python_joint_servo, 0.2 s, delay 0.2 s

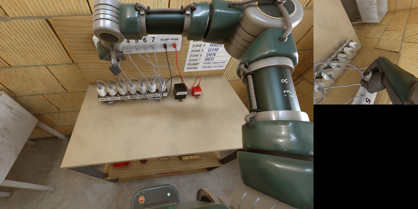R joints 111 19 -96 98 70 -66 -8, 599 68 309, 62 -38 -69, 28 92 -27, 2, tips 15 34 124, 16 58 126, 7 45 63, -10 43 56, -22 42 51. Torso joints 749. Base. Head -9 52. Camera 128 -13 583, 60 -9 -79, -15 -99 0
arm.servo_j([1.933, 0.340, -1.673, 1.704, 1.215, -1.153, -0.142])
arm.gripper.move(0.002)
arm.move_thumb(0.015, 0.034, 0.124)
arm.move_index(0.016, 0.058, 0.126)
arm.move_middle(0.007, 0.045, 0.063)
arm.move_ring(-0.010, 0.043, 0.056)
arm.move_little(-0.022, 0.042, 0.051)
torso.move(0.749)
base.move(0.000, 0.000, 0.000)
head.move(-0.152, 0.910)

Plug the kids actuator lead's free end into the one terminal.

arm.servo_j([1.882, 0.132, -1.620, 1.358, 1.302, -1.015, -0.484])
arm.gripper.move(0.000)
arm.move_thumb(0.017, 0.049, 0.119)
arm.move_index(0.019, 0.044, 0.121)
torso.move(0.748)
head.move(-0.153, 0.909)
